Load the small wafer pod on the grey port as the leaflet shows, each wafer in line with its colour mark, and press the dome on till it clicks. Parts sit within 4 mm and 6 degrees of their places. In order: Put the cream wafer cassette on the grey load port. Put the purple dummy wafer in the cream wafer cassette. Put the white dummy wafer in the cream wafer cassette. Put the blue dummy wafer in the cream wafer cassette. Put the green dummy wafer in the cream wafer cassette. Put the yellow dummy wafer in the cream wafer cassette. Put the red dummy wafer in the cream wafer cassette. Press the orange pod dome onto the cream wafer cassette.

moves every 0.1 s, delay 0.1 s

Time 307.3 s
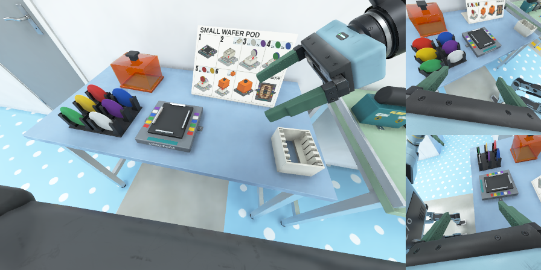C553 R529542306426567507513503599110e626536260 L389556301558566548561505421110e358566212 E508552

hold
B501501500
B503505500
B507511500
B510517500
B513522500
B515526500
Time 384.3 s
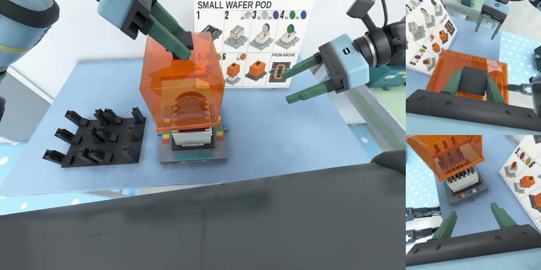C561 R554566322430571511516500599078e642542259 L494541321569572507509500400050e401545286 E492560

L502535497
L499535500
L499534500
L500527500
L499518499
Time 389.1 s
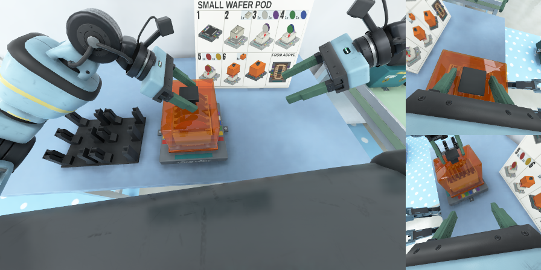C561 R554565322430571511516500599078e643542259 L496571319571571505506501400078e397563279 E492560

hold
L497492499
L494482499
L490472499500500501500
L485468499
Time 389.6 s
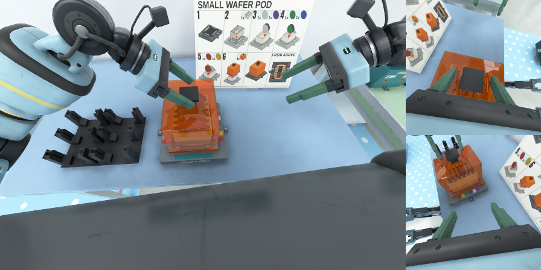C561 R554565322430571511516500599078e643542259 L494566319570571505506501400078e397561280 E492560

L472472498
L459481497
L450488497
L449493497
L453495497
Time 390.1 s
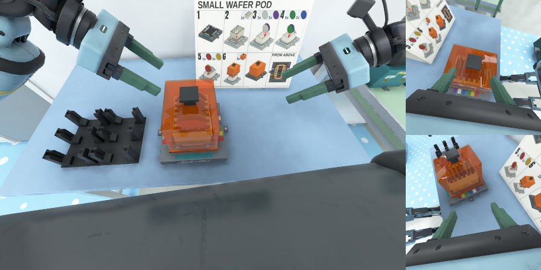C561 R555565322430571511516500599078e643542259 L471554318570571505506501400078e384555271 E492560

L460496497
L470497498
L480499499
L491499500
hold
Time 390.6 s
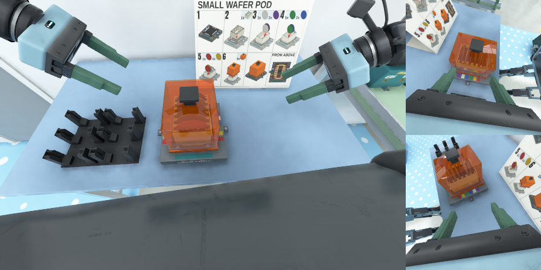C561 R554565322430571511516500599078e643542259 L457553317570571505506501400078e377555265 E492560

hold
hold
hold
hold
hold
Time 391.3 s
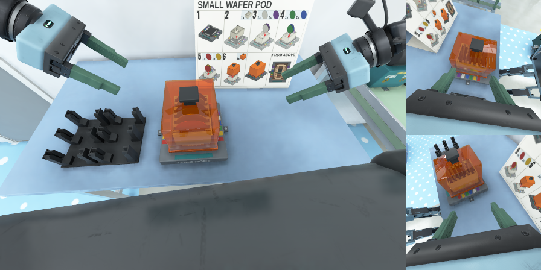C561 R554565322430571511516500599078e643542259 L457553317570571505506501400078e377554264 E492560

done
